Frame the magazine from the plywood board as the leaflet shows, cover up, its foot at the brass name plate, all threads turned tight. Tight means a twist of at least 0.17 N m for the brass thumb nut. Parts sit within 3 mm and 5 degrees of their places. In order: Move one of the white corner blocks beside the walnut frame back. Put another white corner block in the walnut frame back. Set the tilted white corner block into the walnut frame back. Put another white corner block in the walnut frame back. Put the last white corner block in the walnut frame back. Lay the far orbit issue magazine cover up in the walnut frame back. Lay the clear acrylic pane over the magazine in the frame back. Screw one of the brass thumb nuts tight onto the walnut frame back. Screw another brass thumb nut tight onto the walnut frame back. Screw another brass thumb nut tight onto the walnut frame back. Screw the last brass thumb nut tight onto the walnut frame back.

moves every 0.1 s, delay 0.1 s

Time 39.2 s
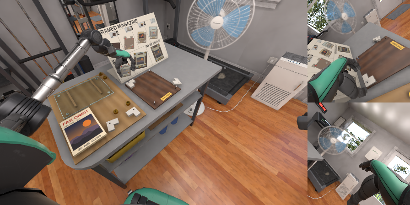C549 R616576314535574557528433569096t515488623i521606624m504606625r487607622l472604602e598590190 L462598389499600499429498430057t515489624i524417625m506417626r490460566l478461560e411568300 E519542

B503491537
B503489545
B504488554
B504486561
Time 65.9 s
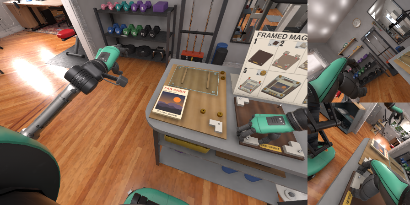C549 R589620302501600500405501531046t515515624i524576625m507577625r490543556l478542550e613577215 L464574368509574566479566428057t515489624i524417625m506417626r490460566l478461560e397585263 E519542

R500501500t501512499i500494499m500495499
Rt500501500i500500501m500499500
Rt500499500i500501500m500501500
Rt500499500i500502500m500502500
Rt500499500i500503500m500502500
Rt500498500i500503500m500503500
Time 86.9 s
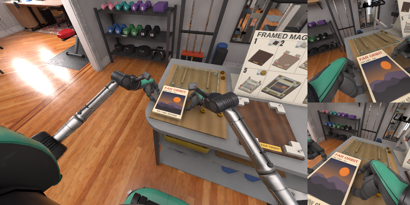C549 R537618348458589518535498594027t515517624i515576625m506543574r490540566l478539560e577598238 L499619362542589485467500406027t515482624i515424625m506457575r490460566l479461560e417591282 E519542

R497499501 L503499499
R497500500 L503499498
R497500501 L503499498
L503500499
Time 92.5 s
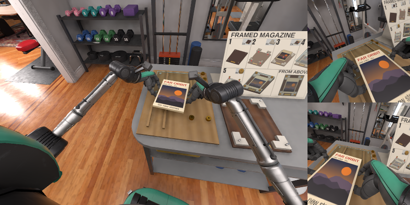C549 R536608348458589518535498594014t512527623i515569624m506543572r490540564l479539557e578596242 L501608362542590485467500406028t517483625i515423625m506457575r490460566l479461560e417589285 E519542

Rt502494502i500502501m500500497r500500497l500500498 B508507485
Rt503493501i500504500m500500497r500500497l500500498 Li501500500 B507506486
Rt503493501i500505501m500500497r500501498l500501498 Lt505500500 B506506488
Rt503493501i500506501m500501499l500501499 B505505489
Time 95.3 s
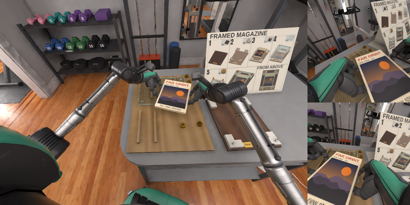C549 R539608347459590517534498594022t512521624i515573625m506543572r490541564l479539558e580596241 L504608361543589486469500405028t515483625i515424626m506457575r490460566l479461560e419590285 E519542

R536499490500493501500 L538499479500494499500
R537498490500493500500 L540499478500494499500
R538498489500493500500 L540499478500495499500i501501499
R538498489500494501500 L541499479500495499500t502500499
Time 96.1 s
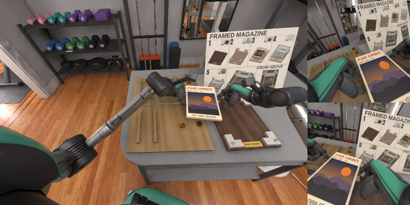C549 R570607339456589509517498598023t512521624i515573625m506543572r490541564l479539558e597590229 L533608346545589493486500401028t515483624i515424625m506457575r490460566l479461560e440598283 E519542

R537499489500493501500 L541499478500494499500t501489499i501510499m500500497r500500497l500500498e527497506
R538499489500493501500 L541499478500494499500t501483498i502516498l501500497e524492513
R537499489500493500500 L540500479500494500500t501489498i502512498m500500497r500500497e524488517
R537499489500494500500 L540500479500494500500t501499500i501504500m500500497r500500497l501499497e527487515
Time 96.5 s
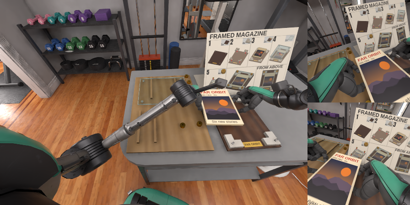C549 R586607334455589505508498600024t512519624i515573625m506543572r490541564l479539558e603586226 L549608338545589498495500400015t515473623i515430624m506457572r490460564l479461558e451598285 E519542

R537499490500494500500 L540500479500494499500t500506501i500498500m500500497r500500497e533490507
R536501490500494500500 L539501480499495499500t500508502i500496501m500500497r500500497l500500498
R530507491500495500500 L533507483499496499500t500507501i500496500m500500497r500499498l500499498
R522513493500496500500 L525512487500497500500t501505501i501497501m500499499l500500499
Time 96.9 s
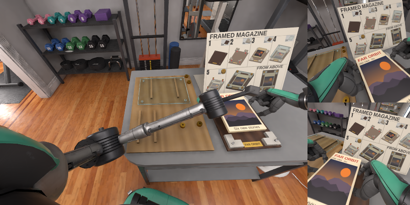C549 R601608330456590501499498600026t512518624i515574625m506543572r490541564l479539558e607582225 L564609330545589502504500400015t515474623i515430624m507457568r490460560l479460555e463594288 E519542

R511516497t503500500 L514516492t501504501i501498501m500499501r500499501l500500501
R503514499 L506514497t501504501i501498501m500500503r500500502l500501502
R498509500 L501508499500500499500m500500503r500500503l500500502
Ll501500502
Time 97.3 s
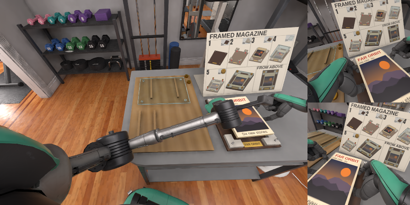C549 R608614328455590500496498600026t512518624i515574625m506543572r490541564l479539558e607582225 L570615327545589503507500400023t514479624i515426625m507456568r490459561l478460555e469594285 E519542

L501500499t501502500i500499500m500500502r500500502
Ll500501502
Lm500500502r500500501
hold
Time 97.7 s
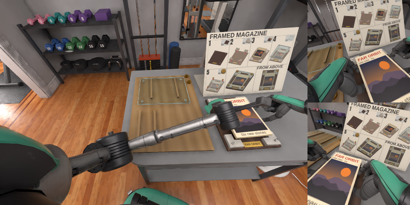C549 R607614328456590500496498600026t512518624i515574625m506543572r490541564l479539558e607582225 L570615327545589503508500400024t514480624i514426625m507456571r490459563l479460557e468594285 E519542

Lr500500501
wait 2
R500500500 L503500501501501500500
R501501502501500500500 L504501503502501499500
R502501503502501500500 L504501504502501499500
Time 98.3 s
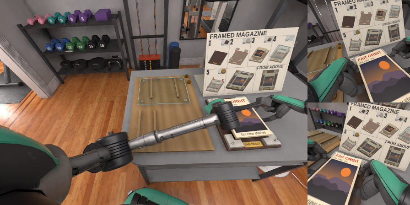C549 R608615328456590500496498600026t512518624i515574625m506543572r490541564l479539558e607582225 L571616327545589504507501400024t514480624i514425625m507456572r490459564l478461558e469594285 E519542

R501502502503501500500 L504502504502501499500
R500503501 L503503502502501499500
R498504500502500500500 L501504500
R495503500 L498503499
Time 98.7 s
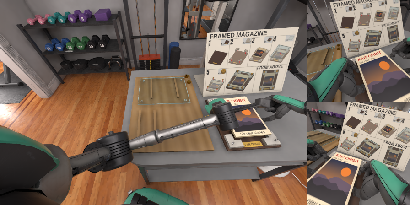C549 R609616329456590503497495600026t513518624i515574625m506543572r490541564l479539558e606583225 L572617329546589505506503400024t513480624i514425625m507456572r490459564l478461558e468594285 E519542

R493501499 L496501499
R494501500500500501500 L497499499501500501500
R497503500500500503500 L499499499501500503500
R498504499501500504500 L501498499501500504500
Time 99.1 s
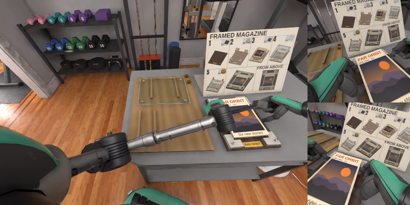C549 R607617329455589504497494600026t513518624i515574625m506543572r490541564l479539558e606584224 L570618329545589506506504400024t513480624i514425625m507456572r490459564l478461558e467595285 E519542

R499504498501499504500 L502498498501501504500
R499503495500499503500 L502498495
R499502494 L502499493500500501500
R499502495499500502500 L502500495499500502500
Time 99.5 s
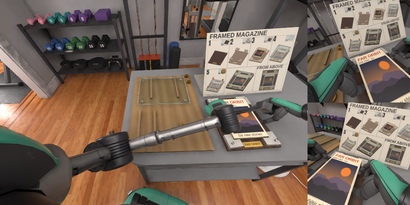C549 R607618328451587504497493600026t513518624i515575625m506543572r490541564l479539558e605585224 L570617327541591507506505400024t513480624i514425625m507456572r490459564l478461558e469594285 E519542

R499503498498500503500 L502500498498500502500
R500503500 L503500500
R501501500 L504500500
R501500500499500499500 L503500500499501499500e502497503
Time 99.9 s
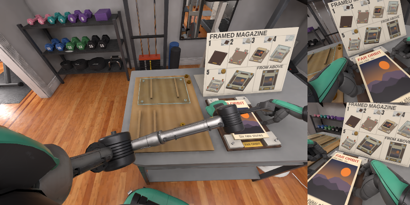C549 R608619327449586503497495600025t513519624i515575625m506543572r490541564l479539558e605585224 L571618327539592505506503400025t513480624i514425625m507456572r490459564l478461558e470594285 E519542

L502501500
R498500500498500498500 L501502500498500498500
R498500500498500498500 L500503500498500497500
R497500501499500498500 L500502501
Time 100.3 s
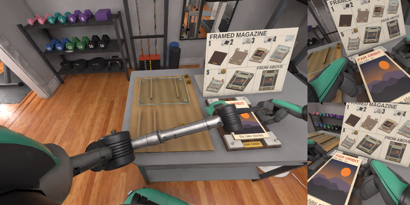C549 R608619327451587501497497600025t513519624i515575625m506543572r490541564l479539558e605584225 L571619327541591503506501400025t513480624i514425625m507456572r490459564l478461558e470593285 E519542

R497500501 L499501501499500498500
R497500501500500499500 L500501501
hold
hold
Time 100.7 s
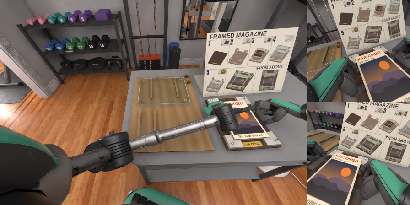C549 R608619328453588501497498600026t513518624i515575625m506543572r490541564l479539558e605584225 L571620327543590502506500400025t513480624i514425625m507456572r490459564l478461558e469594285 E519542

hold
R498501500 L501500499
R498502500 L500501499
hold
R499502500 L499501500
R500502500
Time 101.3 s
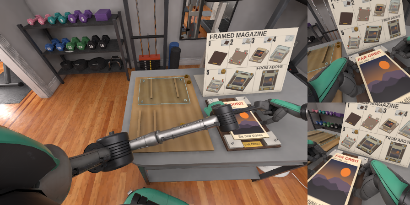C549 R608620328453588501497498600026t513518624i515574625m506543572r490541564l479539558e605584225 L571620327543590502506500400025t513480624i514425625m507456572r490459564l478461558e469594285 E519542

R501502500i500501500 L498500500i501500500
Lt501501500
R501501500 L498499500
R501501500500500500500t501499500i500501500m500500502r500500502l500500501 L498499500
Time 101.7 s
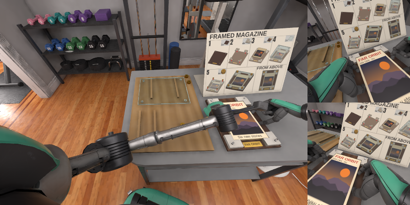C549 R609620328453588501497498600026t515518624i515575625m506543572r490541564l479539558e605584225 L570620327543590502506500400025t514481624i515425625m507456572r490459564l478461558e468595285 E519542

R502500500 L497499500
R503499500 L497498501t500502500i500499500m500500502r500500502l501500502
R503496500 L497496501
R503490499 L498491500
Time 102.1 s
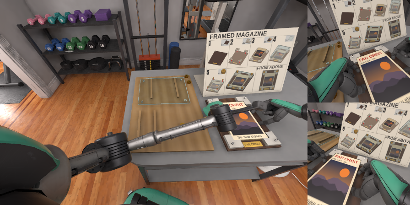C549 R609620328452588500497498600027t516518624i515576625m506543574r490541566l479539559e606583226 L569619327543590502506500400026t515482624i515425625m507456573r490459565l479461559e467595285 E519542

R502485499t499500500 L498486500
R501483500 L499482500
R499484500 L499484500
R499489500 L500489500
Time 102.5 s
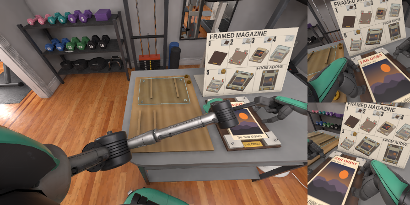C549 R610615328453588501497498600028t515517624i515576625m506543574r490541566l479539559e607582226 L569615327543590502506500400028t515483624i515424625m507456574r490459566l479461560e468594286 E519542

hold
hold
hold
hold
R495492502499501499500t500497500i500503500 L491493507501503501500t501503500i500497500
